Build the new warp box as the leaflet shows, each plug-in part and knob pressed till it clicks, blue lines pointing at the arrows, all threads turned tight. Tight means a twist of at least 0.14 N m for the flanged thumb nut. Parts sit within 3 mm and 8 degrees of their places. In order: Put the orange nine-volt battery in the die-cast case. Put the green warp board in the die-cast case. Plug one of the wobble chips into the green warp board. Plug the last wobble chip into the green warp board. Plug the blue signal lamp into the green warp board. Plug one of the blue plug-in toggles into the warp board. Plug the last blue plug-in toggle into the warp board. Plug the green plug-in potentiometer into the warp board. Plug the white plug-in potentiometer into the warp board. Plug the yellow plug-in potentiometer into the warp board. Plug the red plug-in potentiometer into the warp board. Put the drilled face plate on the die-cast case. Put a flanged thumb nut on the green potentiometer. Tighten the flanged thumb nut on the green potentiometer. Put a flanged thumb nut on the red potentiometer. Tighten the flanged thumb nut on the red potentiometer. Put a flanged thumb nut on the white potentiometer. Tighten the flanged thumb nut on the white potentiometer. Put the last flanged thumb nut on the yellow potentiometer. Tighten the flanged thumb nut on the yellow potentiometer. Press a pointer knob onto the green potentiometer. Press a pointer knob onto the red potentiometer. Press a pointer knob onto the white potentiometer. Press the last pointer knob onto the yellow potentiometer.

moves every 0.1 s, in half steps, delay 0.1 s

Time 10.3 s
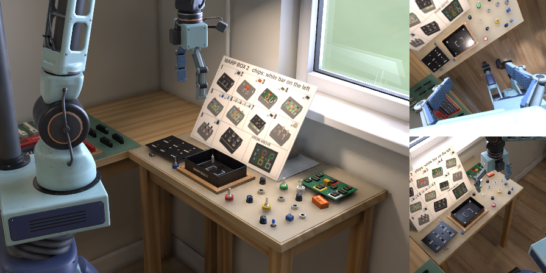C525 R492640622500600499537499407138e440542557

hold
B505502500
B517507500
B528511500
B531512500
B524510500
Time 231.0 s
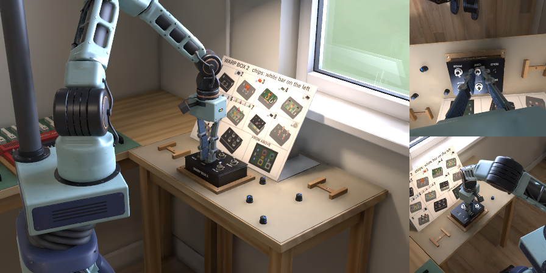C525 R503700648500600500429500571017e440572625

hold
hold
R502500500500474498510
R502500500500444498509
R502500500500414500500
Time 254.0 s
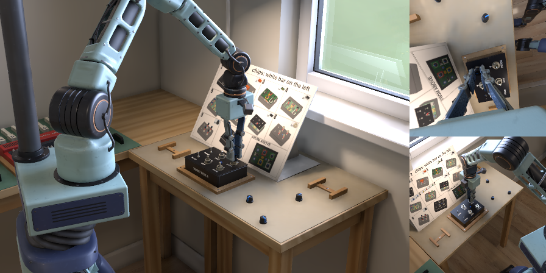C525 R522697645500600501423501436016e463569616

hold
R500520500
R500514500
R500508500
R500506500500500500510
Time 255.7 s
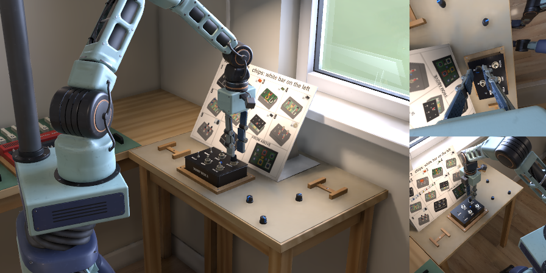C525 R524691644500600500423500436028e462567614

R591492437500498500500
R595500434500496500500
R597500434500496498500
R595502432500496498500
R591506437
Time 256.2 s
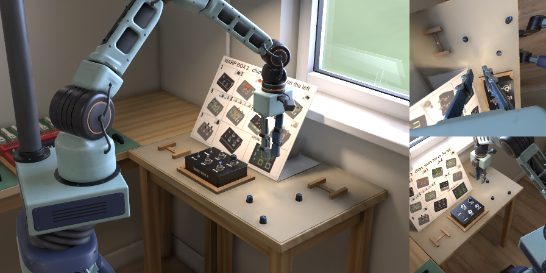C525 R549688626500600500425500434028e478570607

R572526449500498500500
R550548464
R526552483500498498500
R509542495
R500524500
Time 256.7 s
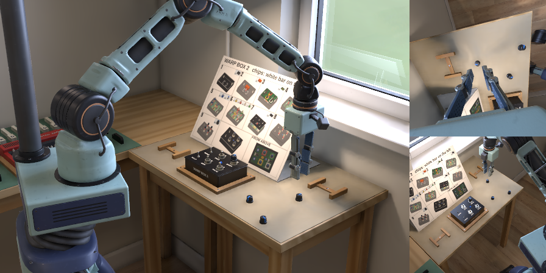C525 R566697614499600500426500432028e492580603

hold
hold
hold
hold
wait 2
R500514500
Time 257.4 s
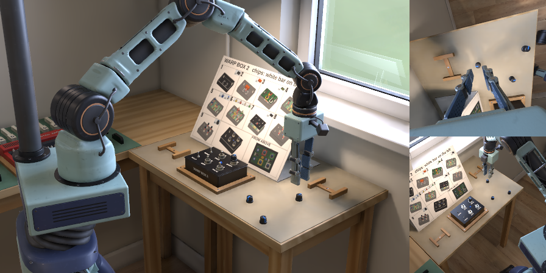C525 R566700614500600500426500432028e493581604

R500528500
R500542498
R500550498
R500546498
R500532500
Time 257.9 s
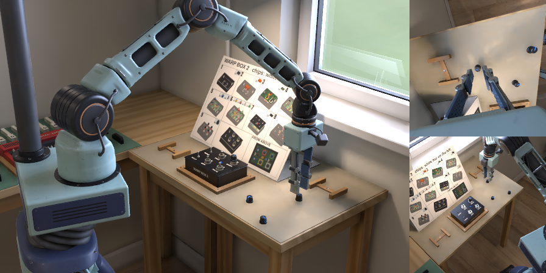C525 R566708614500600500426500432028e495586605

R500516502
hold
hold
R500500500500502500472
hold
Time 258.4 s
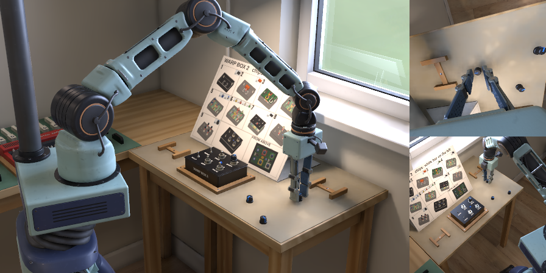C525 R566712614500600500426500432028e497588605

hold
hold
hold
hold
hold
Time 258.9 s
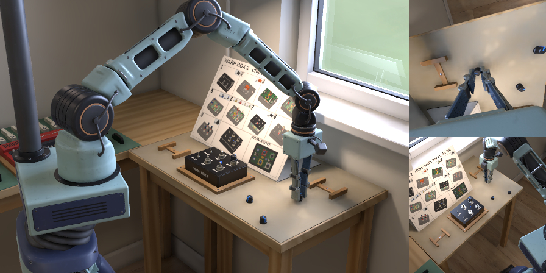C525 R566713614500600500426500433016e497588605

hold
R500478500e489490505
R500452500
R498420500
R494402503
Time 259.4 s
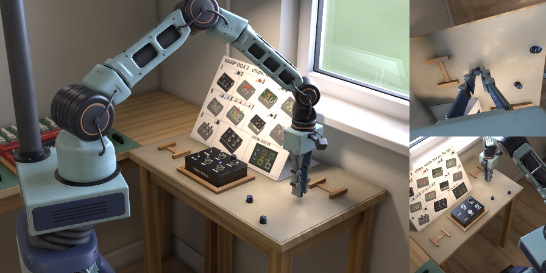C525 R566707614501600500426501433016e495585605

R470410522
R441432545
R417464564498502500500
R402490576
R397502581498502502500
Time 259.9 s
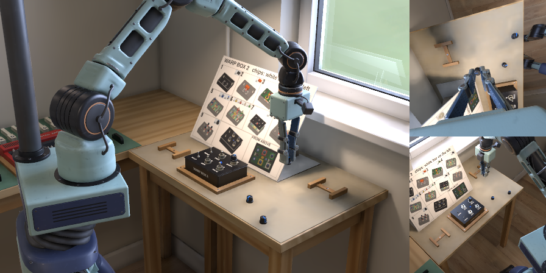C525 R555687623501600500425501434016e481571606

R397502581500504502500
R397500581
R395500581500502502500
R401504578
R410514569
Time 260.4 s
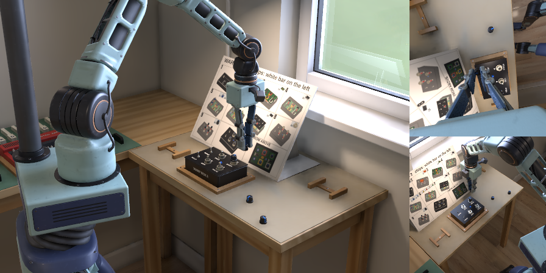C525 R526687645501600500424501435016e462566613

R441526545e467512524
R472536521
R493526507502502502500
hold
R500500500500500500500
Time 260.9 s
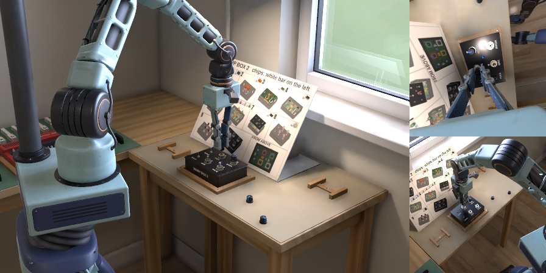C525 R513694656500600500423500436016e455568618

R500500500
hold
hold
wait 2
R502502502
R504502502
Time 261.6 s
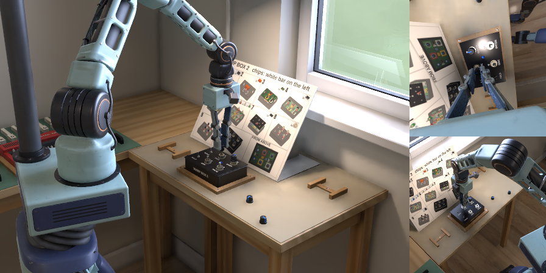C525 R512694656500600500423500436016e455568618

R502502502
R500504500
R500508500
R500510500
R502512500
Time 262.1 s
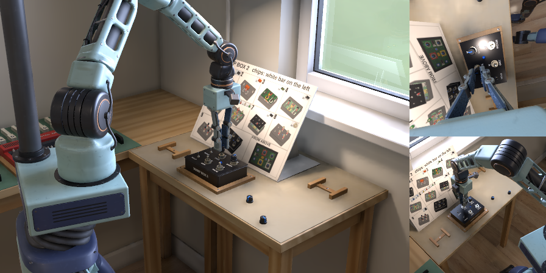C525 R513695656500600500423500436016e455569619

R500512500
R500510500
hold
hold
R500500500
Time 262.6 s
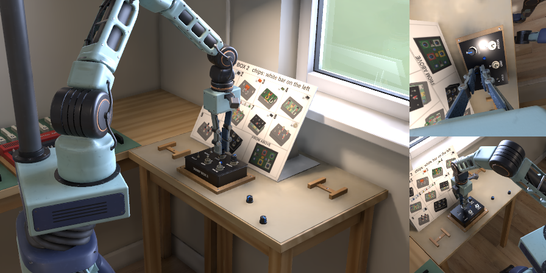C525 R513697656500600500423500436016e456570620

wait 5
R500508500
R500518500
R500524500
R500530500
R500530500
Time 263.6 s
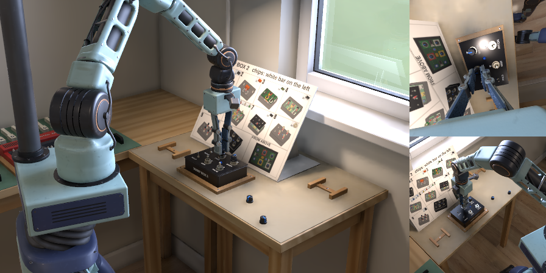C525 R513698656500600500423501436016e456571620

hold
hold
R500520500
R500512500
R500508500
R500506500500500500510
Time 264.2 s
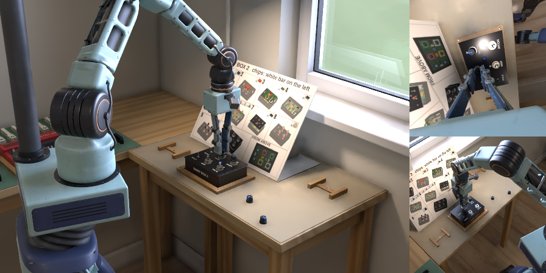C525 R513698656500600500423500436016e456571620

R500504500500500500508
R500502500
hold
hold
hold
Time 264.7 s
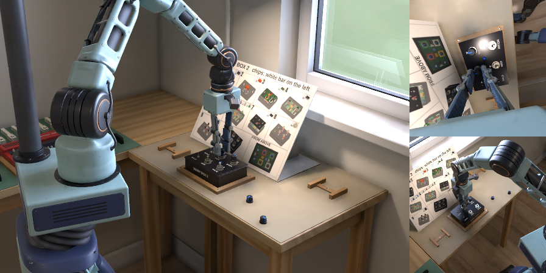C525 R513698656500600500423500436024e456571620

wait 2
R502478496
R505460487500500500504
R517456454500502500500
R530464418500504500500
R540480394500508500500
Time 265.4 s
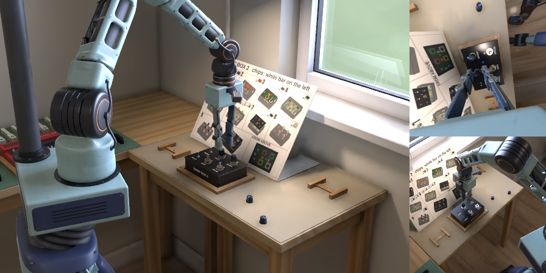C525 R514691652501600500423500436028e455566616

R542494384498512500500
R544500380498516500500
R544500380500520500500
R544500378500524500500
R544500380498526500500
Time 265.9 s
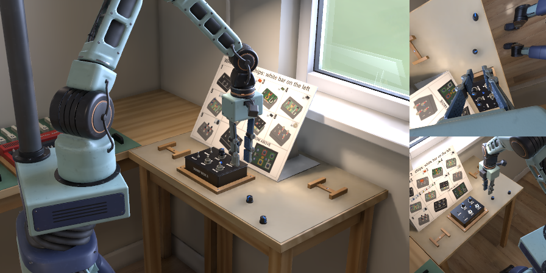C525 R527688617500600501414501449028e463559603

R542500382498524500500e535500474
R542504382498522500500e539504473
R536522401498516500500e546514480
R529542424498512500500
R515552458500508500500
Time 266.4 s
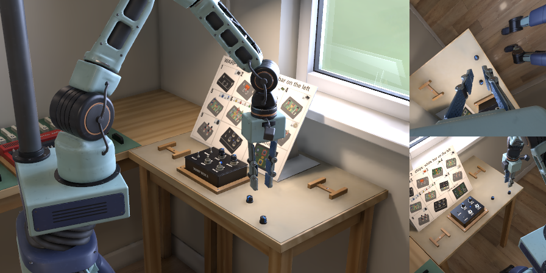C525 R537690589500600500406500466028e474559594

R504546485500506498500
R500528498
hold
hold
hold
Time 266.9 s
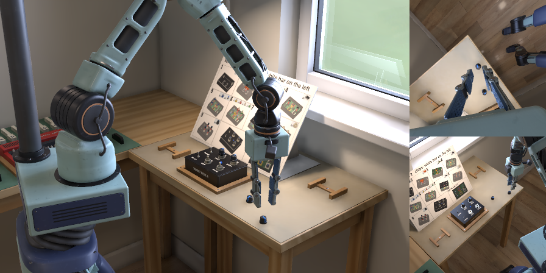C525 R539699584500600500405500470028e481564594

R500500500
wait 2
R500514502500492500500
R498528504500484500500
R498542504500478500500
R498550504500478500500
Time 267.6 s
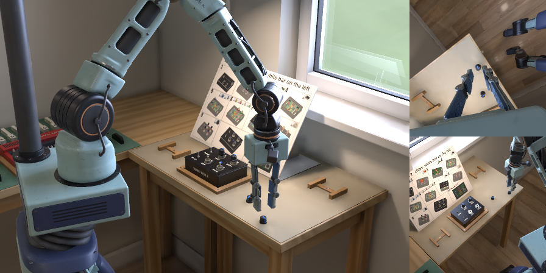C525 R539702584500600500407500464028e483565594

R500544502500488500500
R500532500500496500500
R498516500
R500504500
R500500500
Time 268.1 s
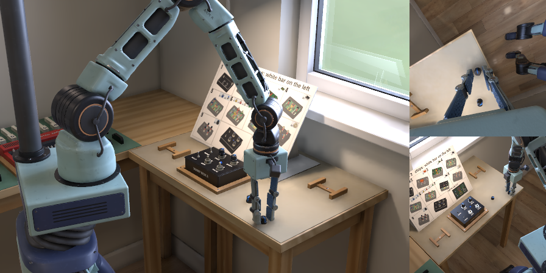C525 R538712585500600500411500455028e489570594

R500500500500500500472
hold
hold
hold
hold
hold
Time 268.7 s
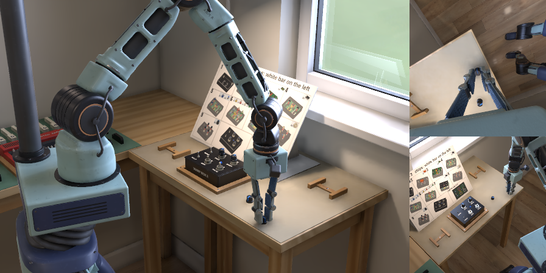C525 R538712585500600500411500455017e489570594

hold
hold
R500482500
R500460500500496500500
R500434500500482500500
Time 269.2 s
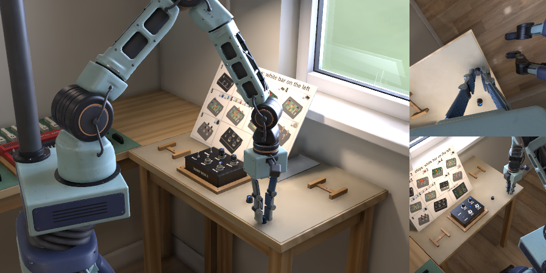C525 R539711585500600500411500455016e488569594

R497416504500468500500
R487414524500452500500
R474428550498434500500
R459460577498418500500
R449488597498406500500
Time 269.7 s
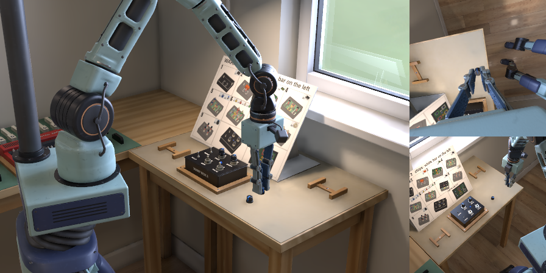C525 R537692588501600501428501431016e474557589

R446500603498402500500
R446500605500402502500
R444500605502404502500
R446502601500412500500
R449504597500426500500e483508528
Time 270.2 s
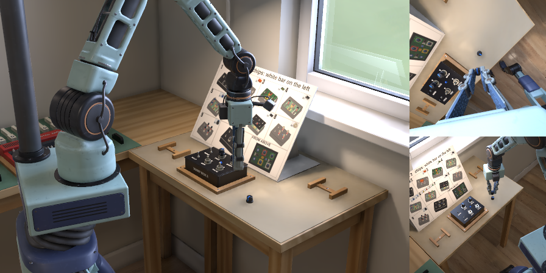C525 R523689615500600499510499401016e467554592

R454510586502442500500e490512531
R467520560502460502500
R484526530500478500500
R495518511502490500500
hold
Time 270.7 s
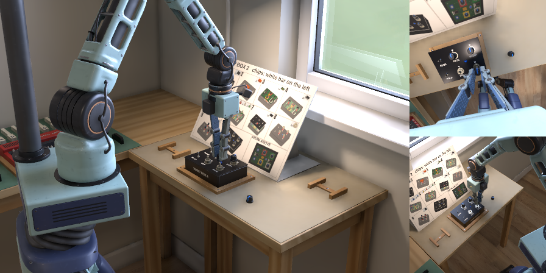C525 R511693637500600499563499423016e465557599

hold
R500500500
hold
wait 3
R500502502
hold
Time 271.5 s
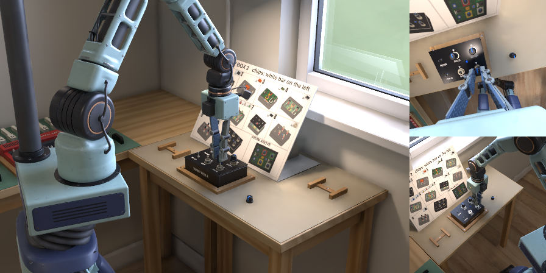C525 R511694637500600500564500423016e466558599

R500502502
R500504500
R500508500
R500512500
R500512500
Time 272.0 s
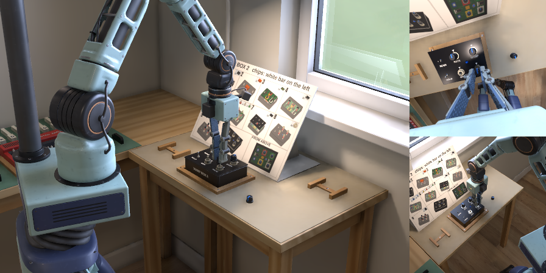C525 R511695637500600500564500423016e466558600

R500512500
R500508500
R500504500
hold
hold
R500510500
